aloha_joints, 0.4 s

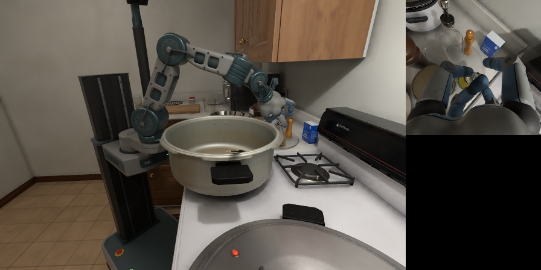R joints -1 -32 20 99 -34 23 99, 549 429 1033, 11 70 -71, 77 -51 -38, 20, tips 0 -13 153, 41 0 158, 0 26 164, 21 0 116. Torso joints 573. Camera 875 -348 1276, -67 65 -35, 71 71 -5
[-0.021, -0.562, 0.348, 1.729, -0.599, 0.398, 1.736, 0.12, 0.000, -0.013, 0.153, 0.041, 0.000, 0.158, 0.000, 0.026, 0.164, 0.021, 0.000, 0.116, 0.573]

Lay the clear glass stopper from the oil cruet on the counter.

[-0.025, -0.588, 0.315, 1.762, -0.539, 0.380, 1.661, 0.03, 0.000, -0.005, 0.148, 0.041, 0.000, 0.157, 0.000, 0.014, 0.159, 0.021, 0.000, 0.116, 0.573]
